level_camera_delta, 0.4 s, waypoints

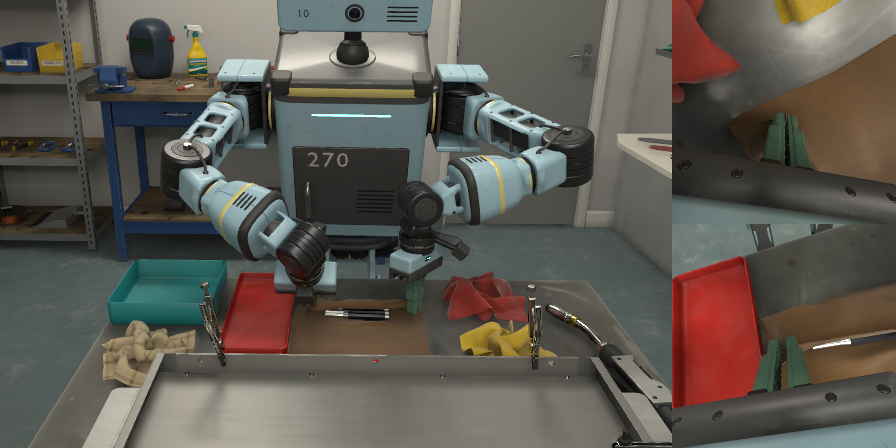R -48 618 1182, 1 78 62, 100 1 -3, 8. L 156 617 1158, 1 100 0, -65 0 -76, 2. Base. Camera 659, 0 36 93, 100 -1 0

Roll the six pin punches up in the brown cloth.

R499505492510500500499 L499505491502484500498 B500500500
